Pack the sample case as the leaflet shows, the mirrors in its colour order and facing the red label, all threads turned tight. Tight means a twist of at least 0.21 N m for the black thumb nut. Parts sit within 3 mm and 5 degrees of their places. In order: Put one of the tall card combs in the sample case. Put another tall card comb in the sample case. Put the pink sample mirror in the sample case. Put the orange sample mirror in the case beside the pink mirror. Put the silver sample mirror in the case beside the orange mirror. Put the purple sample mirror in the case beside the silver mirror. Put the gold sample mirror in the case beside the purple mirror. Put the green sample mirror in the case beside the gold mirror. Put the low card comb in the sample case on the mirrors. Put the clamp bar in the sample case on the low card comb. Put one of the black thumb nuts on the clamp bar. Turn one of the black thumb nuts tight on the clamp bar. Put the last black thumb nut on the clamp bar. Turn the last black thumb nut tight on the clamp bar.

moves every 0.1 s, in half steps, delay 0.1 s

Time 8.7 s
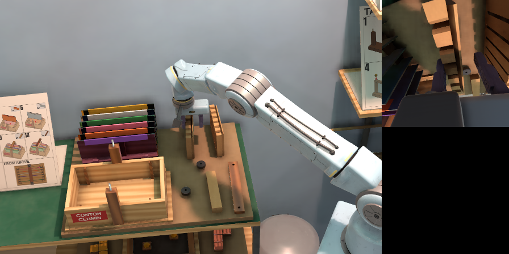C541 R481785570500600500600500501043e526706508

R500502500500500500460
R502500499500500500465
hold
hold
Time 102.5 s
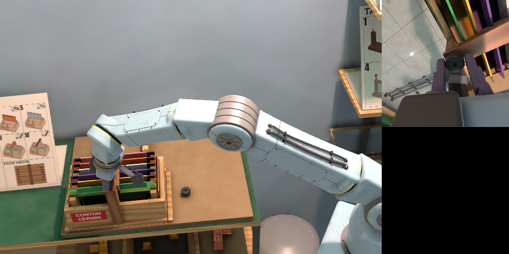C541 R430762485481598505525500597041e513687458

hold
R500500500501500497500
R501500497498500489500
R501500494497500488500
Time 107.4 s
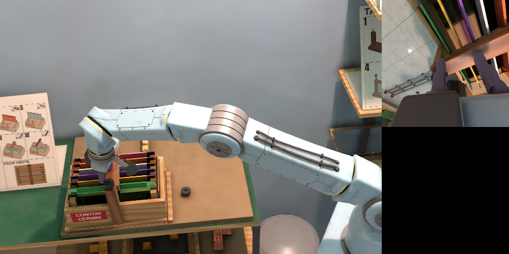C541 R428763495486599504525500597044e510695465

R542498492
R535498480
R525500472
R507500460
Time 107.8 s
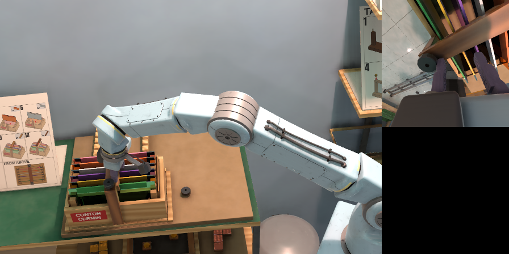C541 R436763493486599504525500597044e515685462

R494500454
R482500464
R475500476
R467496490
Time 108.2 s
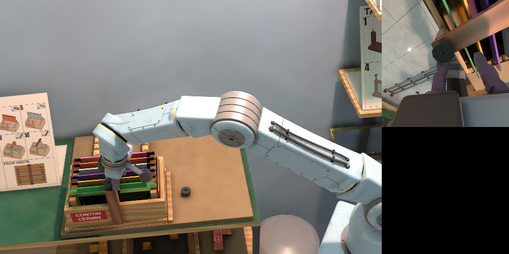C541 R435763485487599503525500597044e514686458

R467494497
R478496500
hold
hold
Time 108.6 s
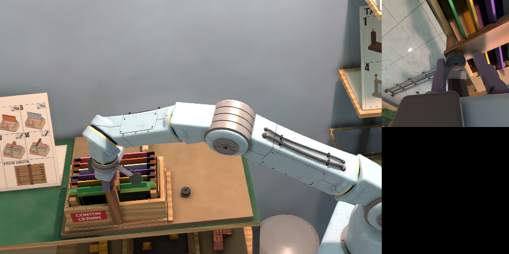C541 R430762485487599503525500597044e512690458

hold
R487502509
R475506516
R477508520
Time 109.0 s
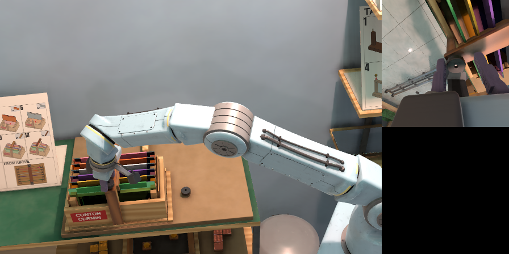C541 R427762486487599503524500597044e510694460

R487504525
R497500535
R509500544
R524500537
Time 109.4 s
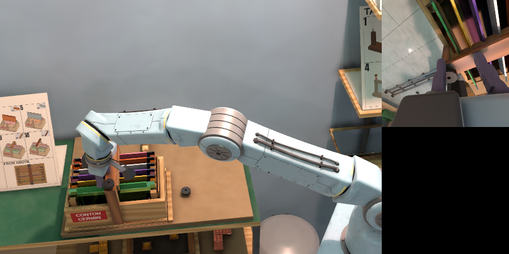C541 R426763493487599503525500597044e509698464

R530500521
R538500504
R542498492
R535498480
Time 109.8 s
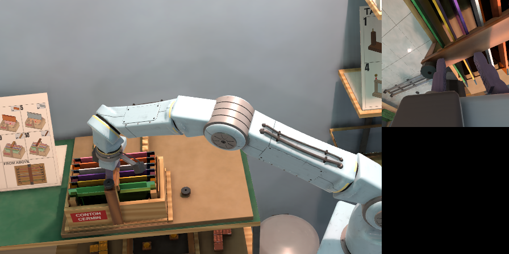C541 R433763495486599503525500597044e513689464

R525500472
R511500457
R500500448
R485500458
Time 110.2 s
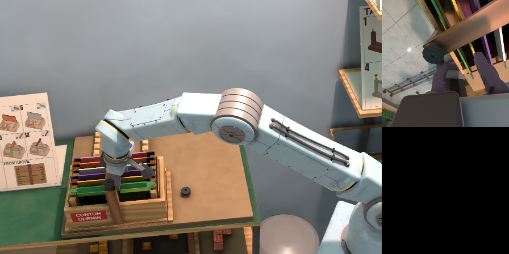C541 R436763487486599504525500597044e515684459

R475500476
R471498495
R469496503
R482494505
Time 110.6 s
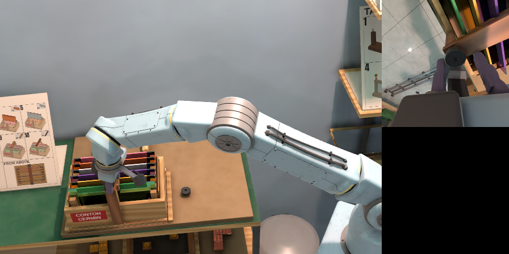C541 R430762485487599504525500597044e512689458

R494498502
hold
hold
R503504501500470500500
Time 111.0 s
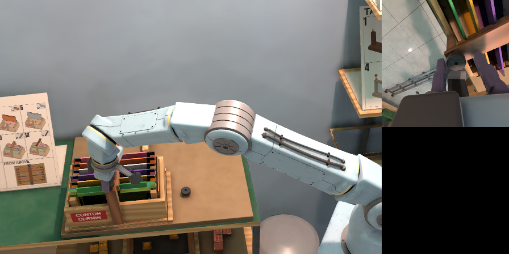C541 R430762485487599503522500598044e512690459

R507504500503440501500
R511502502503430501500
R512500500503428501500
R511500502503428501500
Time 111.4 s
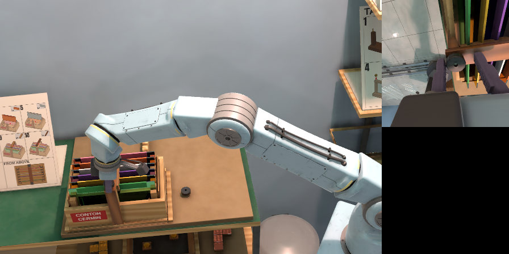C541 R432763485486599498476498597044e514688464

R510500505503430501500
R509500506503430501500
R505500508503434501460
R503500505501460502460
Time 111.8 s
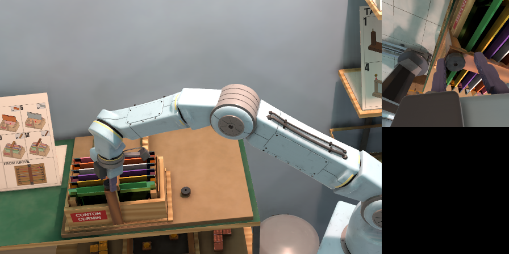C541 R433763486488599494431496572041e515688470

R500500504500486500460
hold
hold
R500500500
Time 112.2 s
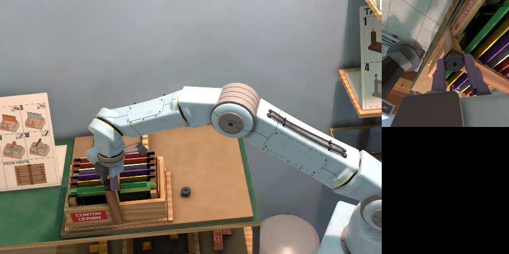C541 R433763486488599493426496567028e515688471

R500500500500506500500
R497500499500534500500
R492500498497564499500e492498469
R489500498497578499500
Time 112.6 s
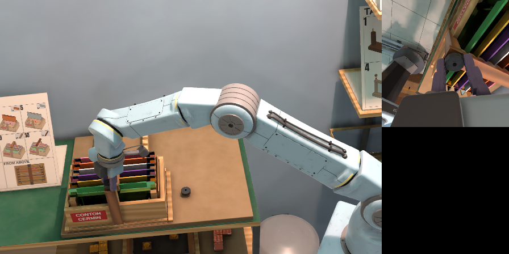C541 R433763486487599495444497583028e515688468

R489500498497580499500
R488500500497580499500
R489500502497580499500
R488500503496582500500
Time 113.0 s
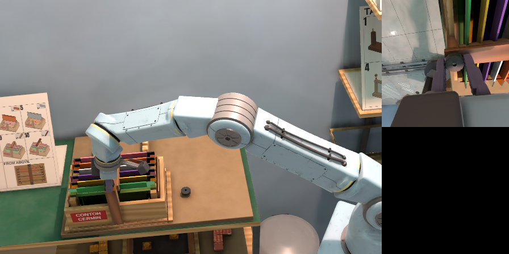C541 R431763485486599502501498600028e512689461

R489500505496582500500
R490500507497580502500
R490500507497580502500
R491500508495582503500
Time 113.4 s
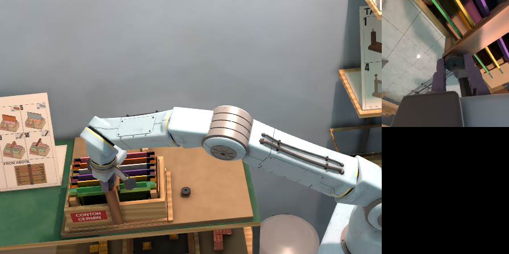C541 R429763486489599508557500582028e509693455

R491500508496580505500
R494500509498564504500
R494500506498546504500
R498500504498526501500
